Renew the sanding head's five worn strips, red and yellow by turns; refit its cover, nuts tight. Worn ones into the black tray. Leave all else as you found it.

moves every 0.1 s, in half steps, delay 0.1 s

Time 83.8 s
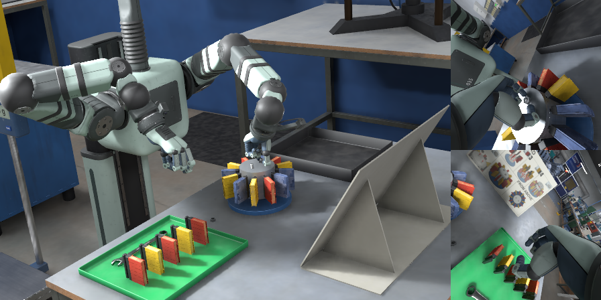C522 R462650598501600500577499436013t514521590i514558591m505536562r492534555e378595606 L512669648500600500540500408012t515478590i514443591m505463562r492466555e500602690

hold
hold
L499498503500496500500t500498500i500502500
L500500504500492500500t500496500i500504500
L500500504498490501500i500504500
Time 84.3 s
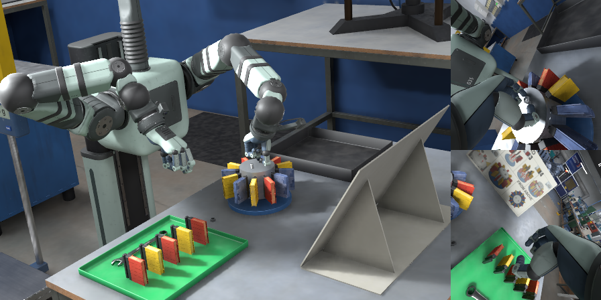C522 R462650598501600500577499436013t514521590i514558591m505536562r492534555e378595606 L512669648500600501542500409011t515477590i514444591m505463562r492466555e500602690

L499498503498490501500i501505500
L499498503500490500500t500498500i501505500
L499500503500484500500i500499500
L499500503499466498500t500498501i500499500
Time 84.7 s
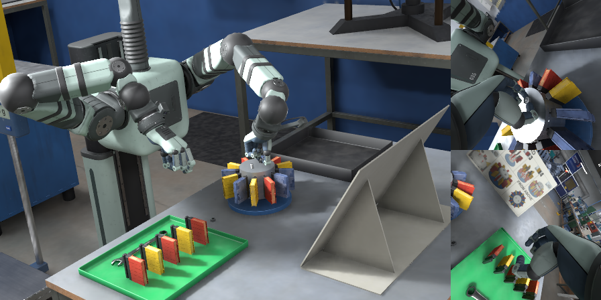C522 R462650598501600500577499436013t514521590i514558591m505536562r492534555e378595606 L512669648500600500549500413005t515473590i515448592m505463562r492466555e501602691

L499500503499446498500
L500498504500418500500t500497500
L500498504498394501500t500496500
L502498506499384498500t500499499i500502499
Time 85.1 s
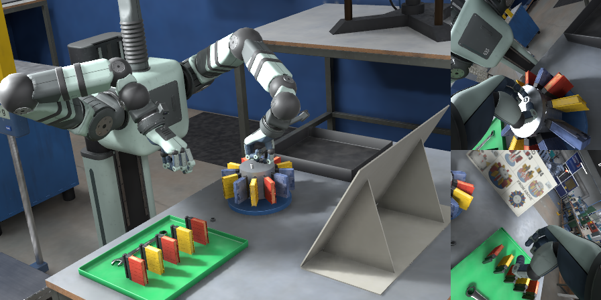C522 R462650598501600500577499436013t514521590i514558591m505536562r492534555e378595606 L512669648500600500585500447004t514472591i515447592m505463562r492466555e508600697

L502498506499384498500t501497498i500505498m500500498r500500498
L500498504498384501500t501496497i501507497m500500497
L499498503497384499500r500500497e543478596
L499498503499382498500t501495498m500500497
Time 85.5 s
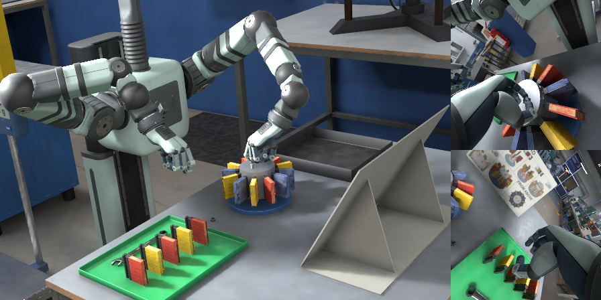C522 R462650598501600500577499436013t514521590i514558591m505536562r492534555e377595606 L512669648500600500595500531002t515470590i515448591m505463560r492466554e519593715

L500498504499382498500r500500498
L500498504499382498500m500500497r500500498
L499498503499384498500r500500498
L498500504497386499500
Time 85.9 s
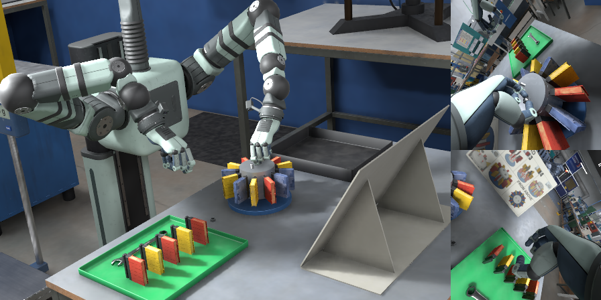C522 R462650598501600500577499436013t514521590i514558591m505536562r492534555e377595606 L512669649500600501536499593002t515470590i515448591m505463557r492466551e523587732

L498500504497386499500m500500498r500500498
L499500503499388498500e444466443
L498498501501392497500
L498498501499390498500m500499498r500499498
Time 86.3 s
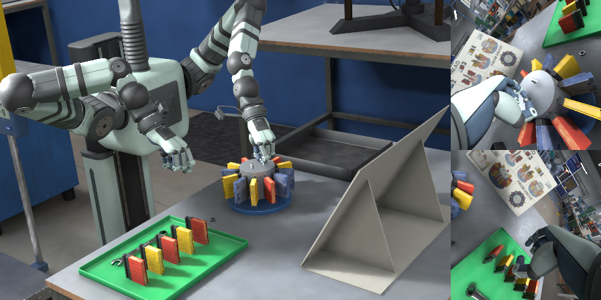C522 R462650598501600500577499436013t514521590i514558591m505536562r492534555e378595606 L512669649500600500455500589002t515470590i515448591m505463555r492466549e514579728

L498498501499386498500
L498498501499394498500e427516409
L498498501499410498500
L498498501497432499500i501507497r500499500
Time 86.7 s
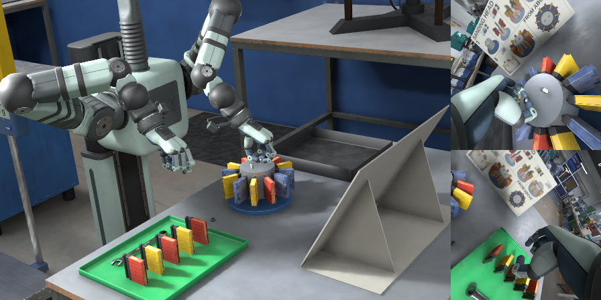C522 R462650598501600500577499436013t514521590i514558591m505536562r492534555e378595606 L511669648500600500405500532002t515470590i515448591m505462553r492465547e496578708

L497498502498450501500
L498498504500470500500
hold
hold
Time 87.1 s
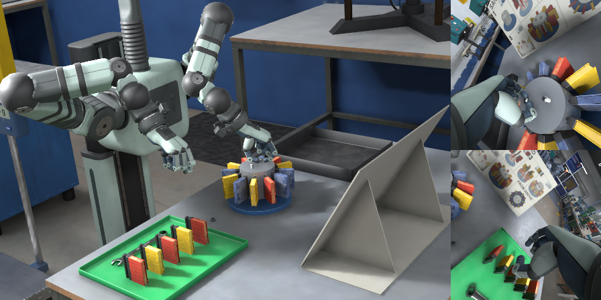C522 R462650598501600500577499436013t514521590i514558591m505536562r492534555e378595606 L511669648501600500400501500002t515470590i515449591m505462553r492464547e489581700

hold
Lt500497498i501504498
L499500503500506500500t500499500i500501500
L499500503500526500500t500501500i500499500e520496516
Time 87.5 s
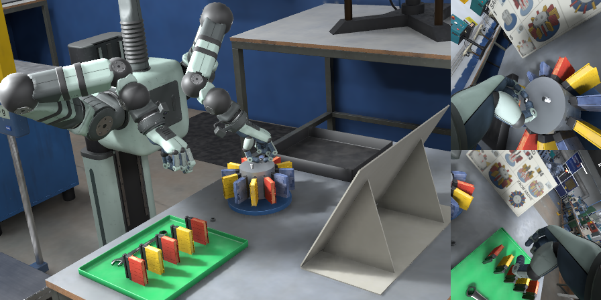C522 R462650598501600500577499436013t514521590i514558591m505536562r492534555e378595606 L511669648501600500400501501002t515470590i515448592m505462553r492464547e489582700

L499498503500548500500
L500500504501580502500t500501500i500499500
L502500503501604502500t500502500
L500500504501610502500t500505501i500497499
